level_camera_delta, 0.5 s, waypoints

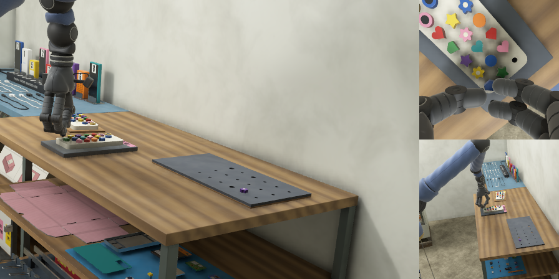R -367 384 1623, 1 100 1, -15 1 -99, 4, tips 0 -15 159, 15 13 161, -15 10 159. Base. Camera 429, 2 22 97, 100 -9 0

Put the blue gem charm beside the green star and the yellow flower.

R500504501500500501497t500502499i500497498m500500500 B500500500
